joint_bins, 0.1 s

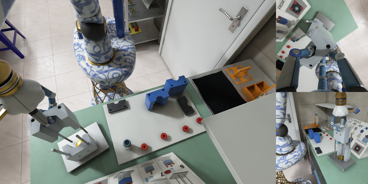R joints 16 12 -17 95 8 73 125, 438 -203 1117, 6 6 -100, -94 -32 -8, 12, tips 0 -22 146, 0 8 144, -9 8 142. Torso joints 539. Base. Camera 671 -16 1535, -46 19 -87, 33 94 3

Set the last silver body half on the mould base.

128 132 128 133 128 120 127 40 128 128 128 128 128 128 128 128 128 128 128 128 128
